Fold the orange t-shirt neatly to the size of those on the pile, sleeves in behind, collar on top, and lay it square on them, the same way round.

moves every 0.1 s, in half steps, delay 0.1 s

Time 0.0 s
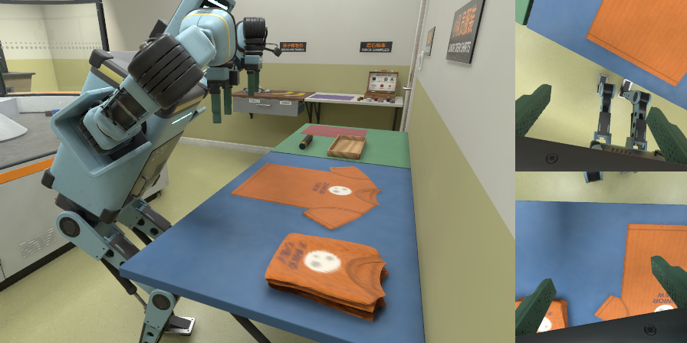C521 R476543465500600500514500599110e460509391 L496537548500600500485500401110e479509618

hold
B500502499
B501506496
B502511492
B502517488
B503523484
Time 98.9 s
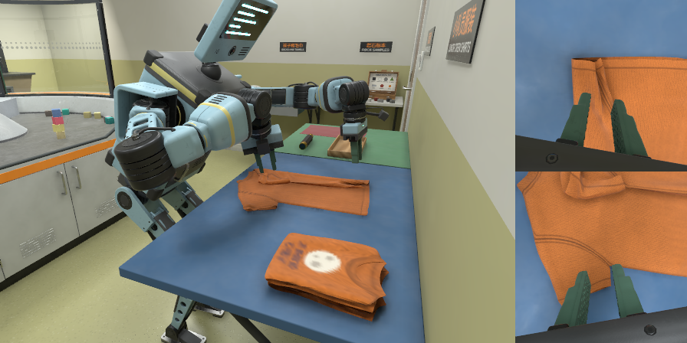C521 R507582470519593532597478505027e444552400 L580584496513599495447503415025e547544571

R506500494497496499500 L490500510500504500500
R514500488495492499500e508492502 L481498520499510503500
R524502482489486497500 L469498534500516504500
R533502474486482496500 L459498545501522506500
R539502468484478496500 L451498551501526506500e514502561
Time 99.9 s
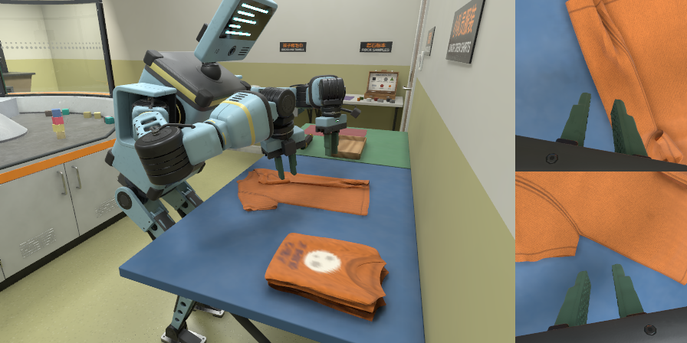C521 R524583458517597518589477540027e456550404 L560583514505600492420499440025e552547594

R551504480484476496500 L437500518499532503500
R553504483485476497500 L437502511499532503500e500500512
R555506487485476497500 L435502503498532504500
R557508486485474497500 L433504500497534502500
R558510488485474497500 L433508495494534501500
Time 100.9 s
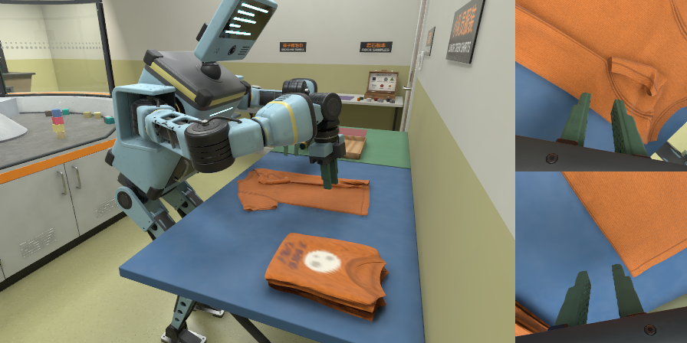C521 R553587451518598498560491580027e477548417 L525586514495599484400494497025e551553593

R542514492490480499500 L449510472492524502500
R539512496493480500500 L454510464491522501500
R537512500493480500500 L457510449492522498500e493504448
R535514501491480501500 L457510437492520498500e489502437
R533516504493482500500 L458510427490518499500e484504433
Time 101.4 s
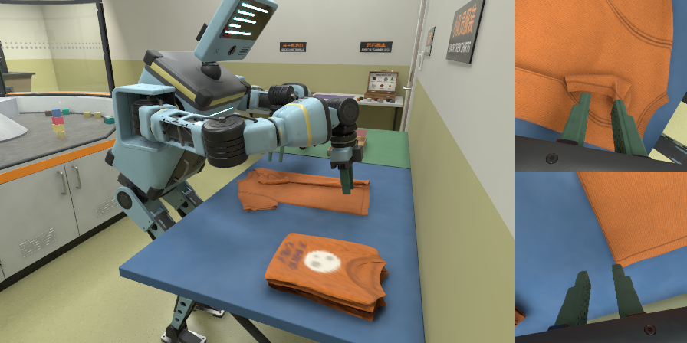C521 R565591450518598494542498591027e484548424 L511589502491597477402495520025e550555581

R532514507496484500500 L460512422490516499500
R525516507496486500500 L460512419492514498500
R519514505496490500500 L463512420493510500500
R514514504 L465514423494504501500
R511512503 L467516427494502501500
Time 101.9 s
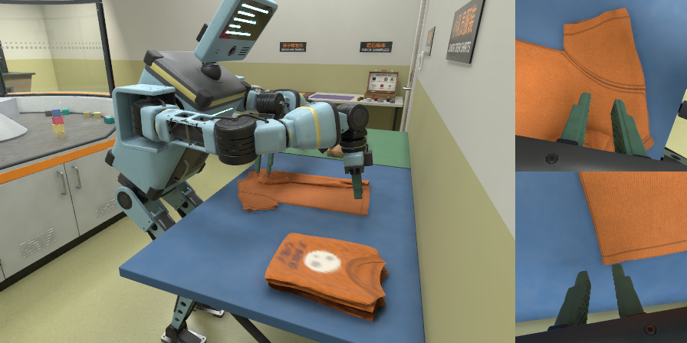C521 R571594451519598492532501595027e488549430 L502592483488595473405497531025e543557562

R509512504 L468518428
R506512503 L471520429496500500500
R504512502 L475518436496500500500e469502453
R503508501 L480516445496500500500e471502461
R503506501 L485512458e476502470
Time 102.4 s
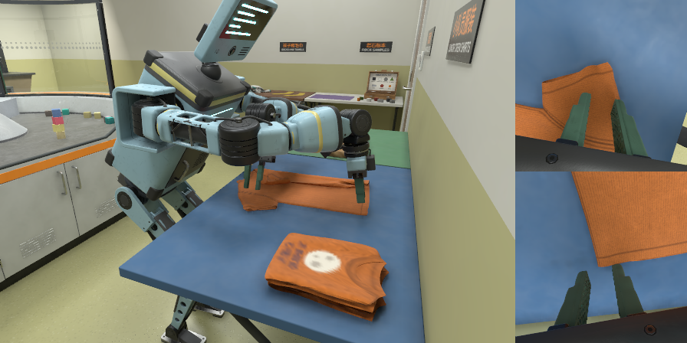C521 R573598452519598492532501595027e489550431 L493597463487594469405498532025e534559548

R501504502 L488510472e484502479
L496506486
R500500500
hold
hold
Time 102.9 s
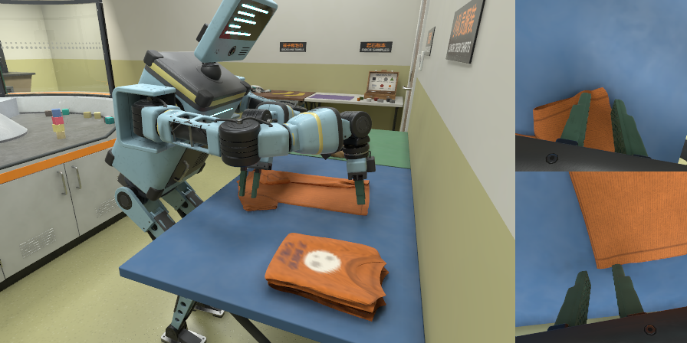C521 R573598452519598492532501595027e489551431 L492598459487594469405498532025e532559545

R502504499 L500502500
R502508499 L499508498
R503514501502498499500 L499514498
R504518500503498498500 L498516497
R505522497504500500500 L498520497
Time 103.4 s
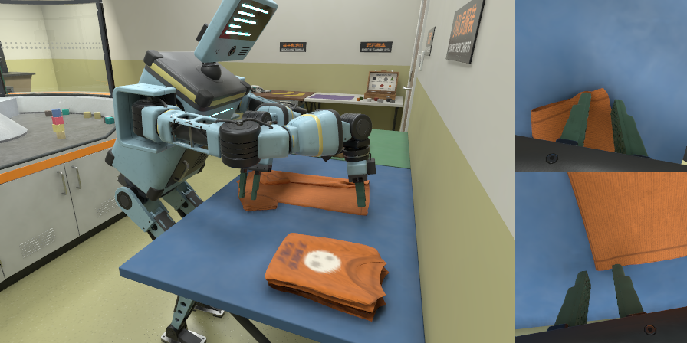C521 R574602452520598494531500595027e489552431 L492601458487594469405498532025e532560545

R505524497503500498500 L498522497
R504524500503500498500 L499522498498500501500
R504520500503500498500 L499518498
R504514500 L499514498
R503510501 L499510498
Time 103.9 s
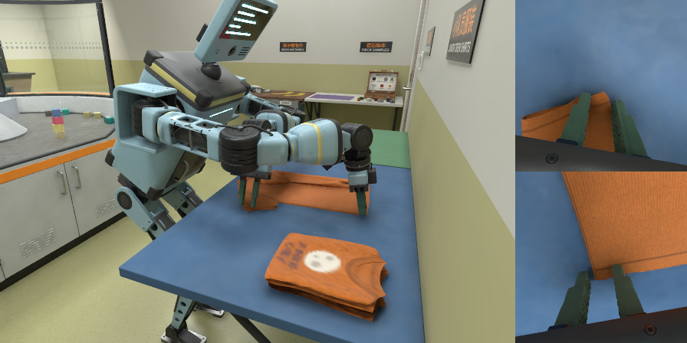C521 R575607451521598497531497595027e489555431 L491606458487594468405498532025e531563545

hold
R500502500
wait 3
R500502500 L500502500
R500504500 L500504500
R500506500 L500506500
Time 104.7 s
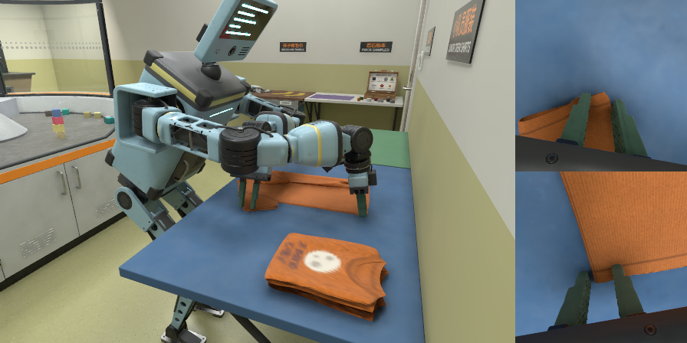C521 R575607452521598496531497595027e489556432 L491607458487594468405498532025e531564545

R500508500 L500506500
L500506500
hold
L500506500
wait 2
R500508500501500502495 L500506500500500500495
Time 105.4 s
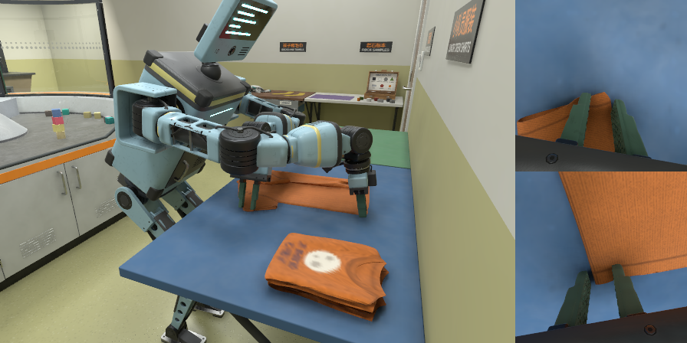C521 R575608452521598497531496595027e489556431 L491607458487594467405498532023e531564545

R501508502
R502508503500500500490 L500504500503500501494
R503508505
R503506505500500500485 L500506500500500500496
R502508503
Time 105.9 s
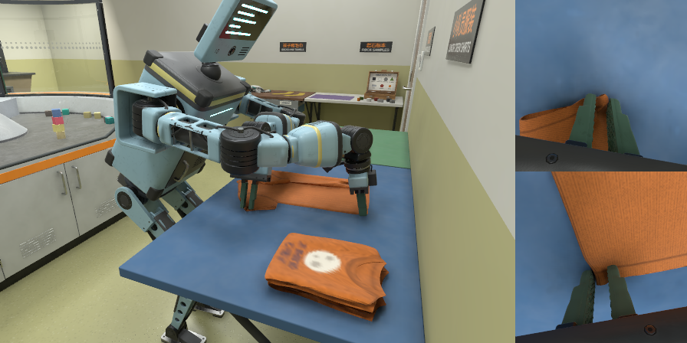C521 R576608453522598497531496595012e490556432 L491607458487594468405498532011e531564545

R502508503498500501494 L500506500501500502495
R501506506498500501494 L500506500501500502495
R502508503
R502508503 L500504500
hold
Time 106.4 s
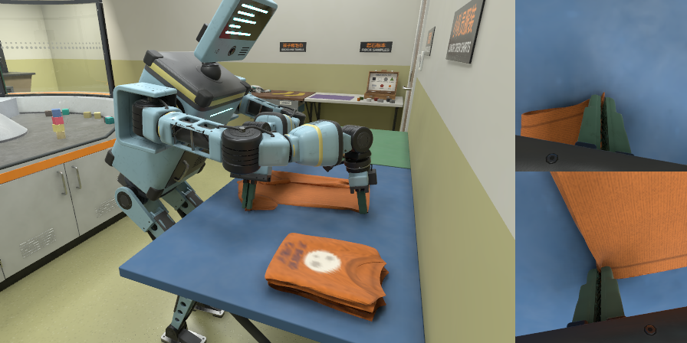C521 R576608454522598497531496595003e490556433 L491607458487594467405498532004e531564545

hold
R501506502 L500500504
R501504502499500498500 L502494508498500501500
R502502503496500498500 L505486513497500502500
R501500506495500499500 L507478519497500502500
R503496510495500499500 L509474523495500503500
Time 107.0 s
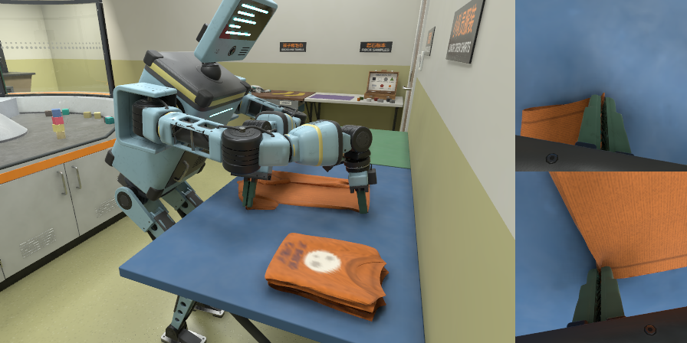C521 R576607455523597494531498595003e491556433 L492604461486593466405498532004e533564548

R503492510494500497500 L508470526493502504500
R504492507492500498500 L509470527493500504500
R503492510493500500500 L510470529493500504500
R503490510493500500500 L510470529491500505500
R503490510491500501500 L508470530491500505500
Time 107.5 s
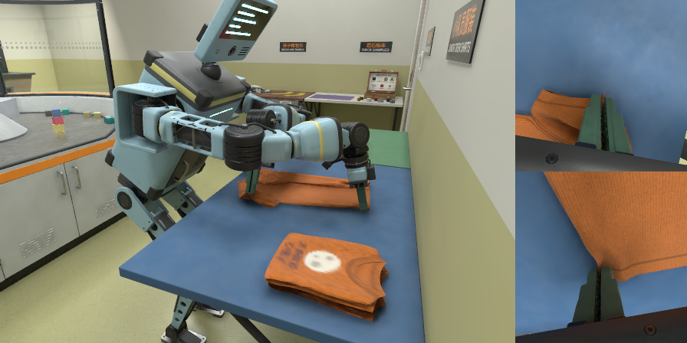C521 R577605457524596488531504595003e492554435 L495596468483590459405497532004e539563557

R503490510492500502500 L508468530491500505500
R504490511492500502500 L508468530490500503500
R504488511492500502500 L510468529490500503500
R504490511491500505500 L510470529491502505500
R504492511491500505500 L511472531490502506500
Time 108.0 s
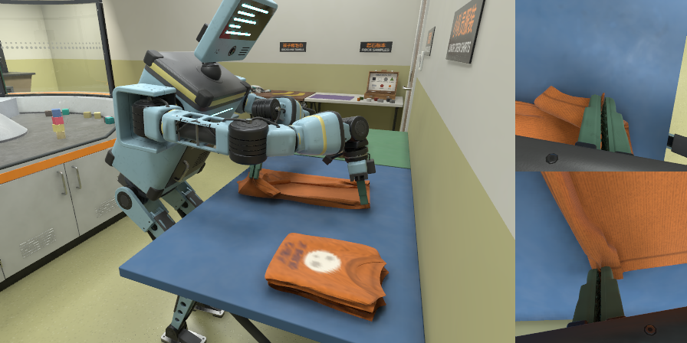C521 R578603460522596481531511594003e495551440 L497588475481585452405497532004e544563567

R505494513491500505500 L509480532489500504500
R504496511492502502500 L509490532489500504500e514508548
R505498513492500502500 L509500532490500506500
R505502513490500503500 L511512531490500506500
R505506516491500505500 L511520531490500506500
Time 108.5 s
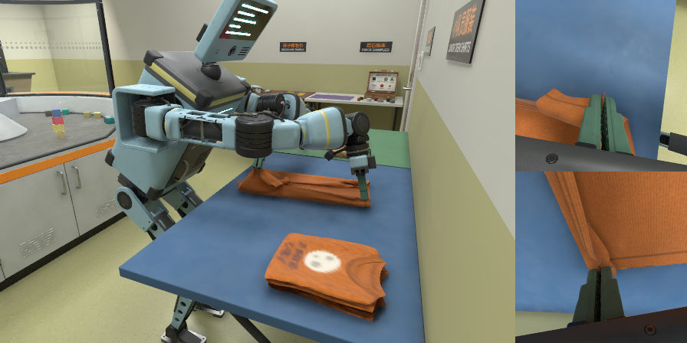C521 R579602464519594473531521593003e499550447 L500586485476578442406496533004e547568581

R504508514491500505500 L509526532489500504500
R504508514490500503500 L509528532489500504500
R505508516490500503500 L509528532489500504500
R505510513492500502500 L510526533490502506500
R506510515493500504500 L512524532491500505500
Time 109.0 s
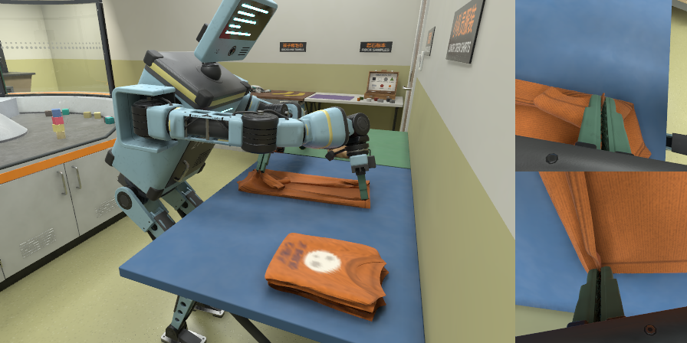C521 R580604467515593466530529591003e502550455 L502592492474571435406496533004e546577597

R505508513493500504500 L511522531490500503500
R505508513492500502500 L509522532490500503500
R504508511494500501500 L510522533491500505500
R504506511495500503500 L510520529493500504500
R503506510495500503500 L510518525495500503500
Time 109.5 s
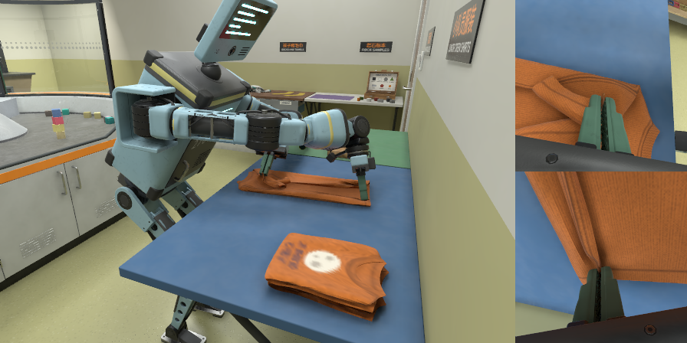C521 R582606470513591460529535589003e504551463 L505598501471565429406495534004e542583613

R502506508 L507514519497500502500
R502504503 L504510514497500502500
hold
R501502502 L501502502
hold
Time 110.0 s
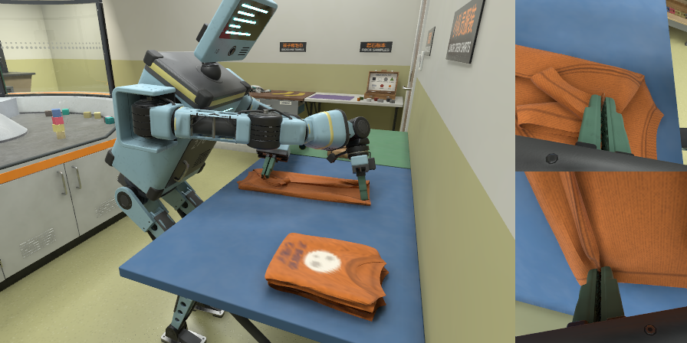C521 R582607472512590458529537588003e504552466 L506601505470562427406495534004e540584618

hold
R501500502503500498505 L500500500500500500506
R500500504509500495513 L500500500499500498521
R501498506514500492500 L501498502
R504500511518500492500 L502496503500500500504
R508498518520500491500 L505492509
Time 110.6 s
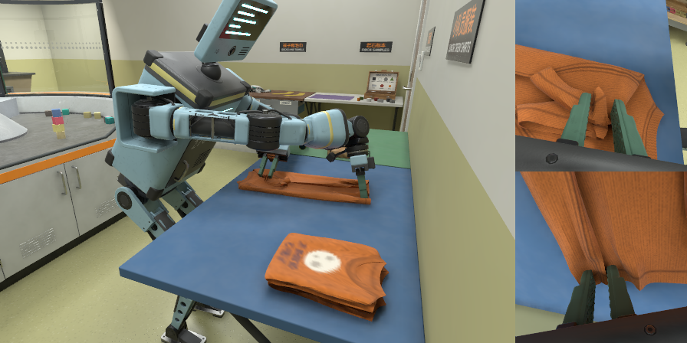C521 R582606473516592465530529591016e503552460 L506601505471562427406495534026e540584619

R512498528520500491500 L507488517502500499500
R511500531517500493500 L510484525503500498500
R511500526513500495503 L512482528506500499500
R505498516511500496500 L513480527508498498500
R501494506510500497500 L514480524509498499500
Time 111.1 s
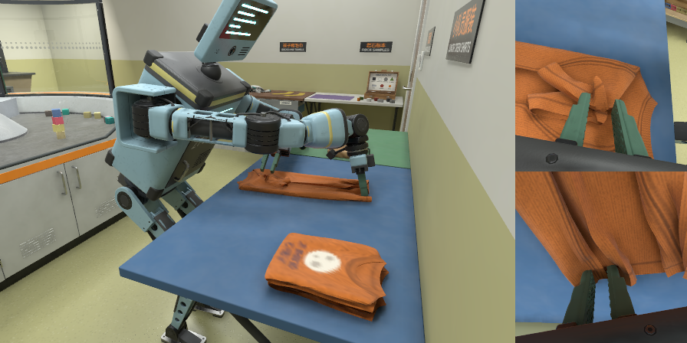C521 R585606480522595480532513594019e503552458 L509597511471564429406495534026e541579623

R500486500507500500500 L515480522510496501500
R500480500507500500503 L516482521511494503500
R498474501 L518482520514492504500
R495472499504500500500 L520482519514490504500
R496470498 L520482514514490504500
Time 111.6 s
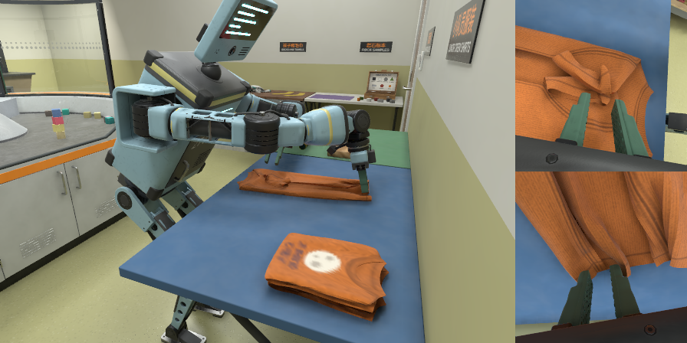C521 R584600480522596486532506595022e502550456 L514591517474572435404490526026e543572625

R495472496503500501500 L517484513514490504500
R496478498501500502500 L514488508512492505500
R496484498501500502503 L510492506508494502500
R498490501 L506496503
hold
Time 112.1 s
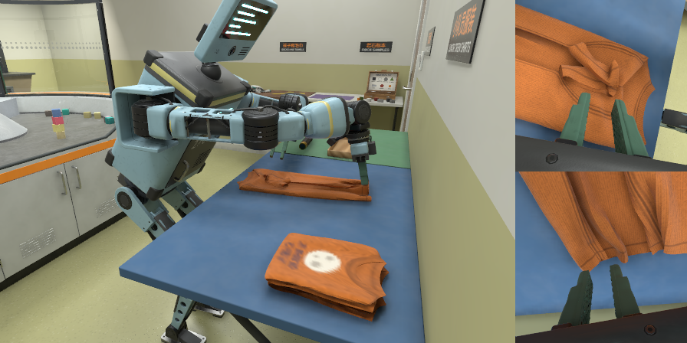C521 R583595480522597487532505595025e501547454 L517588519476577440403485519026e544568625

L500500500
hold
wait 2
R498500497 L508498502504496502500
R497498495503500501500 L518496503506492503500e503482498
R497496490 L528492505511488503500
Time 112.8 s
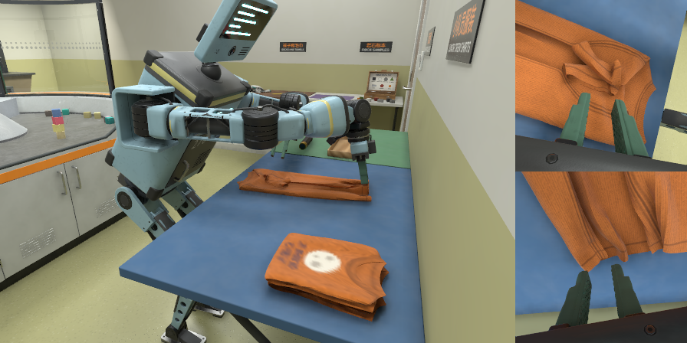C521 R583594479521597488532504595025e501547454 L519588520478578442403483515026e545567625

R496496489504500500500 L538492506514482504500
R494496485507500500500 L547492505516478504500
R492496486507500500503 L553490504519476505500
R494496485507500500500 L555492503519474505500
R494496485507500500500 L556494500517472506503
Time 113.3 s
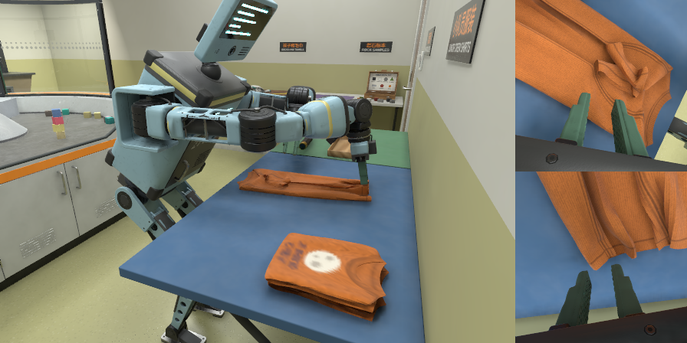C521 R582593475521598494532499595025e499548449 L532585521485586451403478491027e547561622

R494496485507500500500 L557496499516472504500
R495496487505500501504 L558496497516474504500
R495498487504500500500 L557498495515472505500
R495500487504500500500 L557498495512472505500
R496500489505500501500 L559500494511472503500
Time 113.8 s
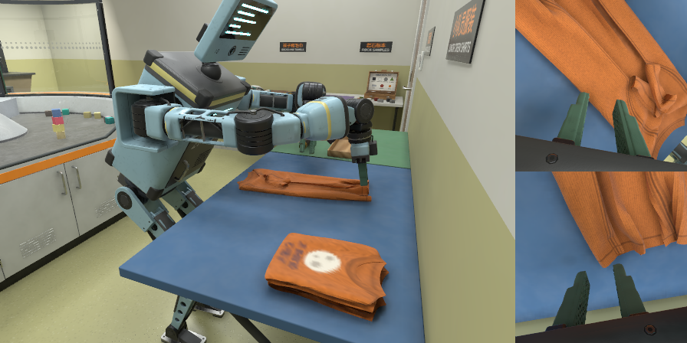C521 R580593472521598499531494595029e497548444 L548584520492591460410476463029e549557617

R498500489505500501503 L559500494511472503503e507482475
R497502488505500501500 L561504490511470503500e507482475
R497502488505500501500 L561504486509470504500e506486471
R498502489505500501500 L562508483509470504500
R497502490505500501503 L564508479508468502503
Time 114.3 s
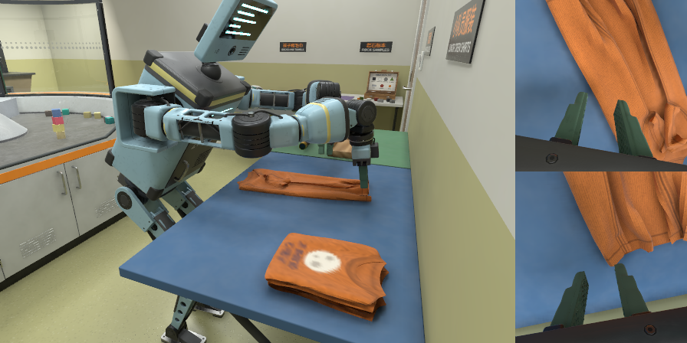C521 R580593469520598504532490594032e496549442 L563585517497594467423476440032e551554609

R497504490505500501500 L563510477508468502500
R498504489 L561512474505470501500
R499504491503500501500 L560514472505470501500
R498506492505500501500 L560516472505468501500
R499506494 L558518473505468501500
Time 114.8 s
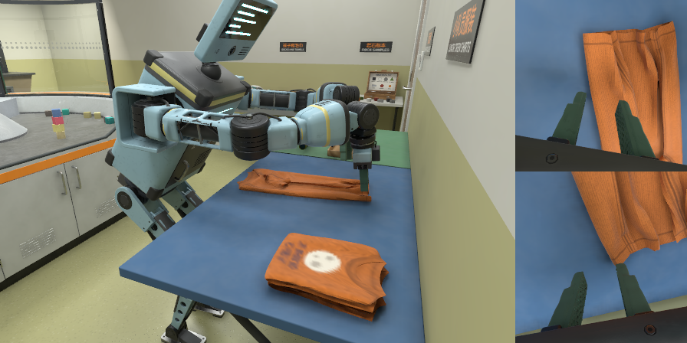C521 R579594466518598508532487594035e495550440 L579589510503596473445479419035e552553596

R500508493503500501500 L557520474505470501500e497492446
R501510497502498499500 L549524476504472502500e496492449
R501512497503498498500 L540528477504476502500
R501512497 L529526483503482501500
R502508496 L521518488500486500500
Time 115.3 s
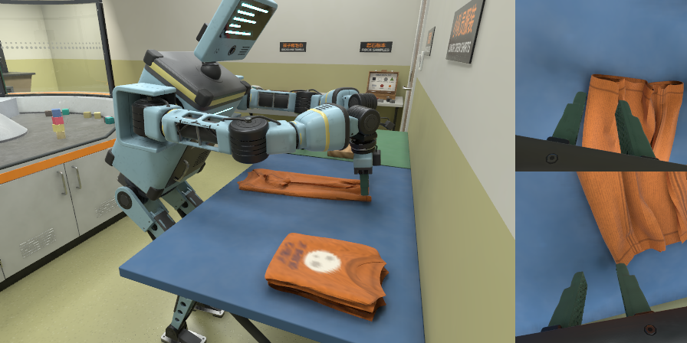C521 R579597465519598511531484594035e495552439 L592596504506597478467481407035e550552583

L510510494500492500500
hold
hold
hold
R503500505 L502504499
R506502510500498500497 L504508500500498500495
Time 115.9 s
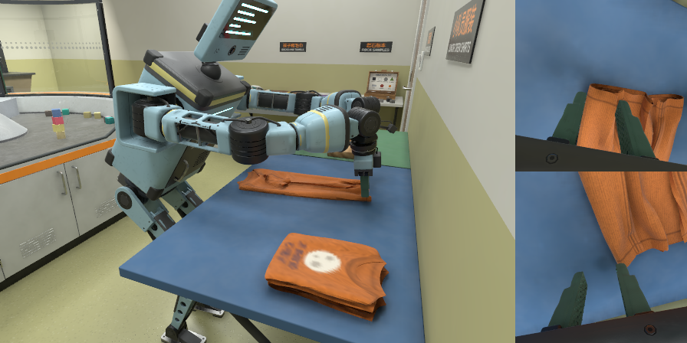C521 R580597465519598510531484594035e495552440 L592597503506597478469481407035e550553581

R508504518497494499500 L507512500502498499500
R510506522496492500500 L509514499502498499493
R511510519497492499500 L508518498503498501500
R510514517497494499500 L506520499503498501500
R507518512 L504520500
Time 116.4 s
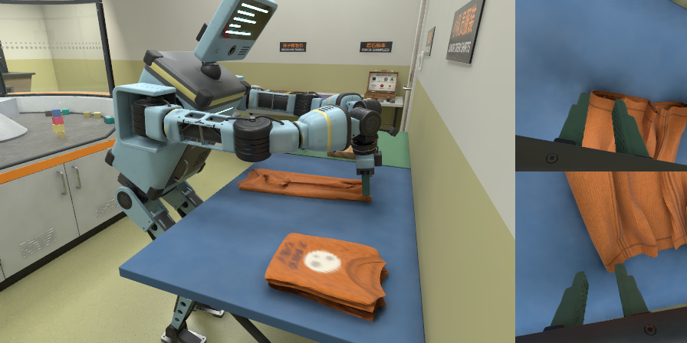C521 R582599470519598510526486596032e497552445 L594601503506598480471483406027e549554579

R505520509500500500497 L504520500
R504524502500500500497 L504518500
R502526503 L502516499
R501522502 L499512498
R500516500 L500508500
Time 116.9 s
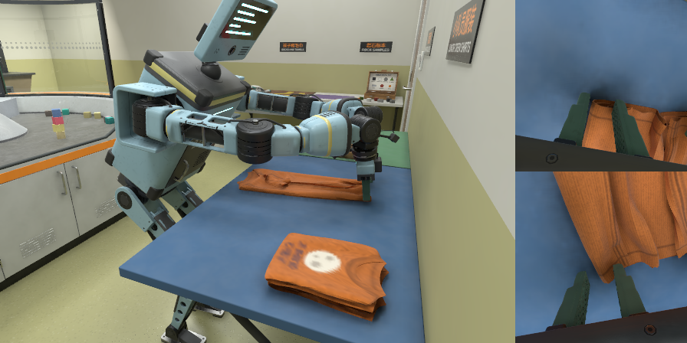C521 R583605471519598509525486596029e498555447 L595606503507598480472483406027e549556578

hold
R500502500
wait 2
R500502500 L500502500
R500504500 L500504500
R500506500 L500506500
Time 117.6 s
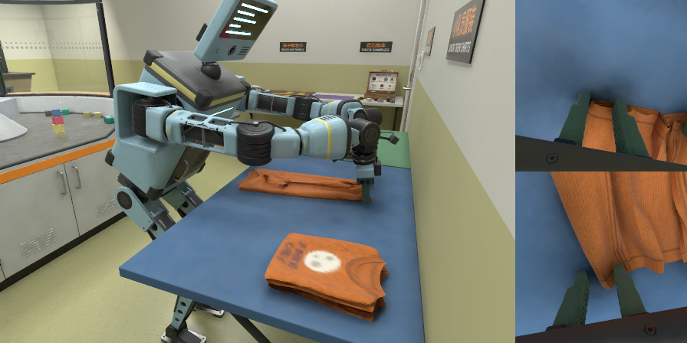C521 R583606471519598509525486596029e498556447 L595607503507598480471483406027e549557578

R500508500 L500506500
R500508500 L500506500
R500508500 L500508500
L500508500
R500508500 L500508500
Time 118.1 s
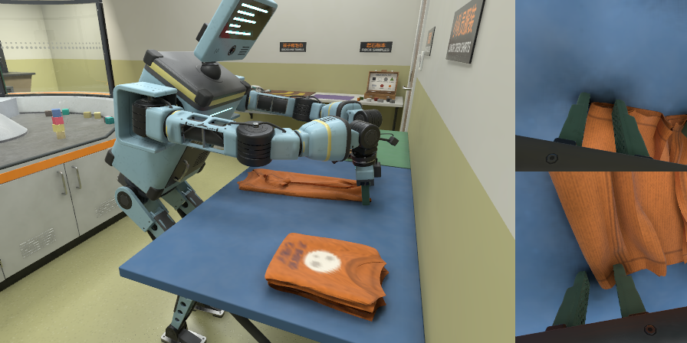C521 R583607471519598509525486596029e498556447 L595608503507598480471483406027e549557578

L500510500
hold
L500508500
hold
R500508500500500500496 L500508500500500500493
hold
L499508498
hold
R500508500501500502495 L499508498500500500495
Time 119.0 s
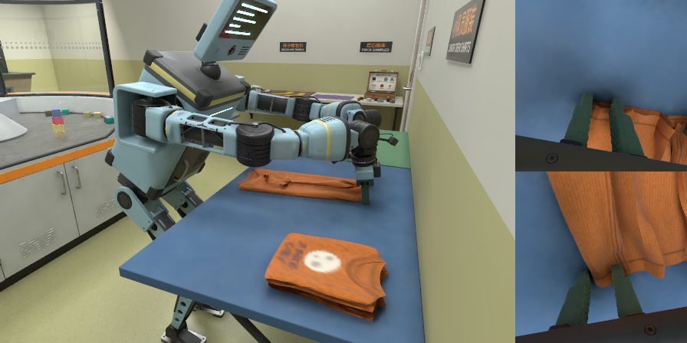C521 R583608471519598509525486596021e498556447 L595608503507598480471483406016e549558578

hold
hold
L500508500501500502500
R500508500500500500493 L500510500501500502495
hold
L501508502
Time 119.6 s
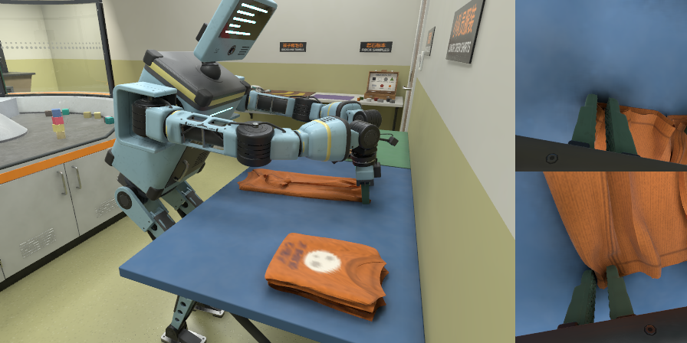C521 R583607472519598509525486596014e498556447 L595608503507598480471483406011e549558578

hold
R499508498498500501493 L501510502500500500494
R499508498498500501493 L501510502500500500494
L501508502
L501508502503500501500
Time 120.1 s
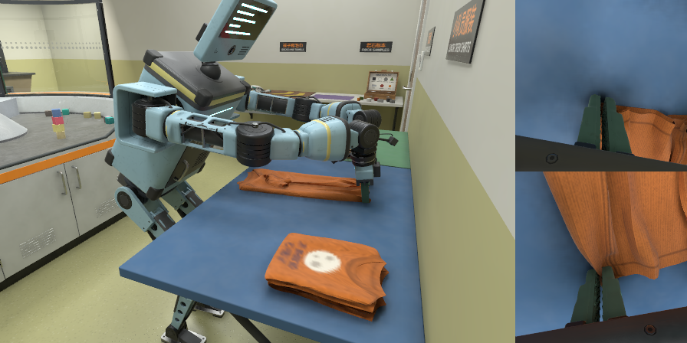C521 R583607472520598509524486596005e498556447 L595608503507598479471482406004e549558579

hold
L500510500
hold
hold
hold
L500508500
hold
hold
hold
L500510500
hold
hold
hold
hold
L500508500
hold
hold
L500510500
hold
hold
hold
hold
L500508500
hold
hold
L500510500
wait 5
L500508500
hold
hold
L500510500
hold
hold
hold
hold
L500508500
hold
hold
L500510500
hold
hold
hold
hold
L500508500
hold
hold
R495504491501502502500 L495504499
R488500484504504502500 L487498498
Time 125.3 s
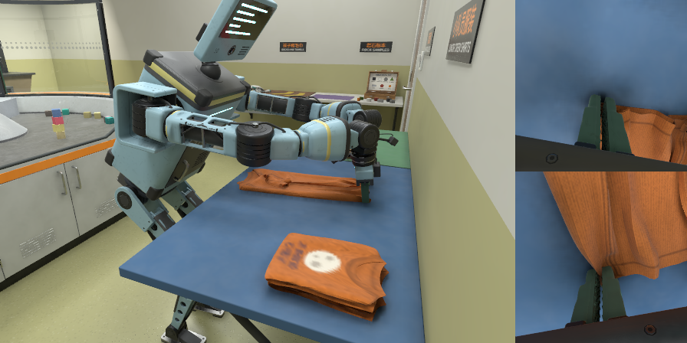C521 R583607472519598509525486596005e498556446 L595608503507598480472483406004e549558578

R482490480504506502500 L477488497499498503500
R477480483503504501495 L468480497
R471470494 L465470504
R464466502501502502500 L463464508
R461462509 L460460511499500503500
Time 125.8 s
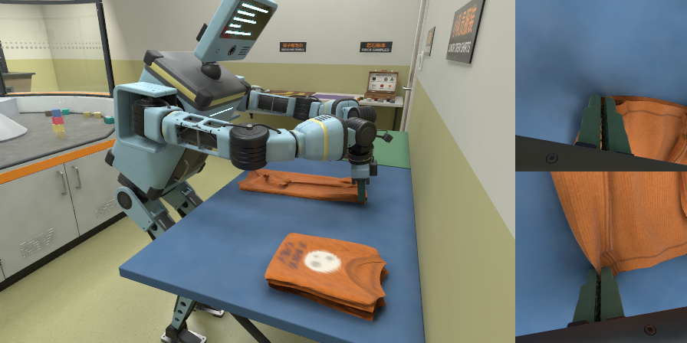C521 R577603468519598511528484595003e493555437 L588602503507598480472482406004e550556584

R460460511 L459462512
R459458512 L460462514
R459460512 L460460514
R457460513501500502500 L461460516501500502500
R457460513 L461462516e504482519
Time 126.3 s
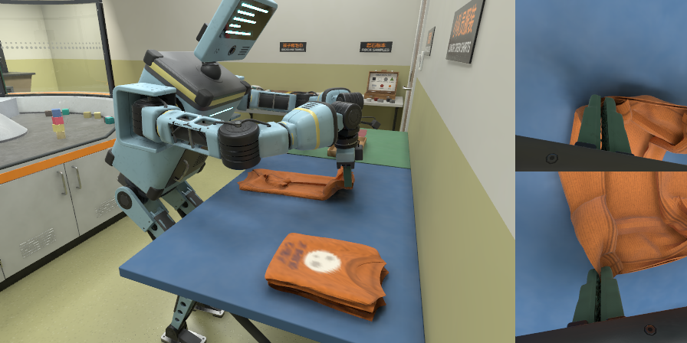C521 R566592471518598511528484595003e488551429 L577591507506598479472482406004e551553591

R459458512501498502500 L460460514e503478521
R460458511 L459458512502500503500
R460454511502500503500 L459454512
R459452512 L459452512
R459450512 L459450512499502503500
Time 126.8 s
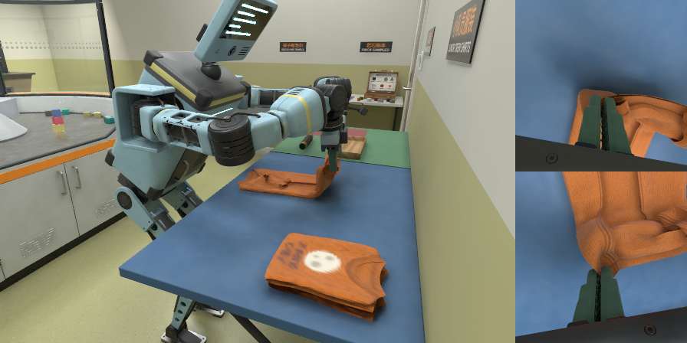C521 R553579475516598512528484595003e484546424 L565579511505598480473482405004e552548594

R460452514501500502500 L459452512500502504500
R460456514 L459456512
R460462511500500504500 L460462511
R459470512 L459472512501500502500
R459482512502498503500 L459482512502500503500e500486507
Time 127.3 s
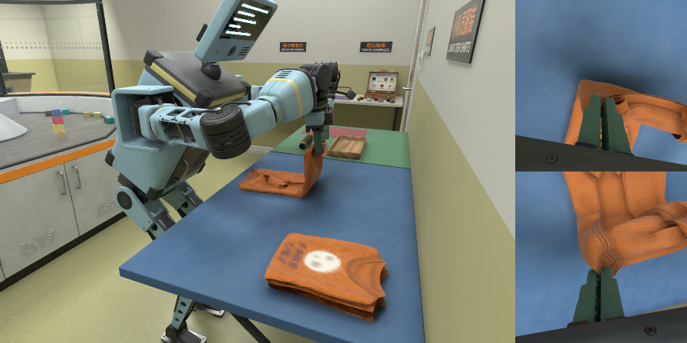C521 R542568478515598512528484595003e481541422 L554568514503598481472482406004e552543596

R460496514 L458496511
R458508515 L456508512502500503500
R457520513502500503500 L455522514500500504500
R457530513 L457530513500502504500
R455538514502500503500 L457538513502502503500
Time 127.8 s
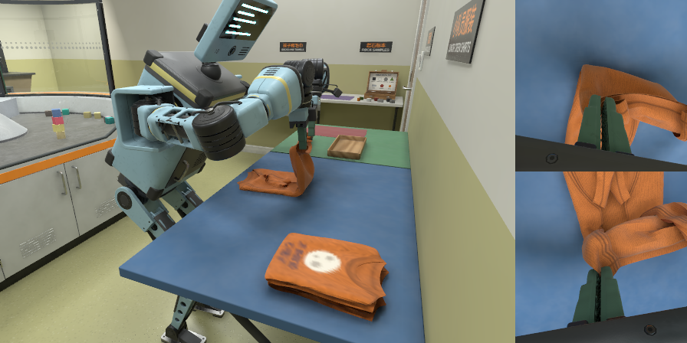C521 R532570481513598514528483595003e477544418 L543570517500598481473482406004e552545599

R455542514500500504500 L454544513502500503500
R455546514 L454546513502500503500
R457546513502498503500 L455546514502502503500
R457544513 L455542514500502504500
R455540514502500503500e485516490 L455540514500500504500
